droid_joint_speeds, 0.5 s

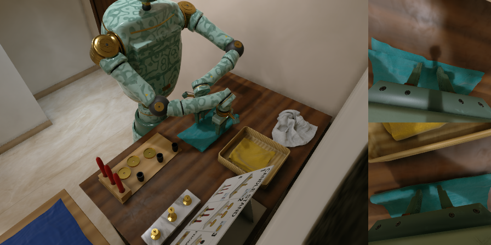R joints 56 -5 -60 63 78 -117 -88, 490 38 31, -2 1 -100, 2 -100 -1, 38. L joints 75 17 -101 105 92 -95 124, 364 28 33, 0 1 -100, -5 100 1, 38. Torso joints 314. Base. Camera 897 -651 897, -48 50 -72, 74 67 -2

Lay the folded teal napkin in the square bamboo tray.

[-0.02, -0.01, -0.02, -0.08, -0.08, 0.13, -0.10, 0.66, -0.10, 0.00, 0.02, -0.06, -0.09, 0.01, -0.06, 0.66, 0.000, 0.000, 0.000, 0.000]
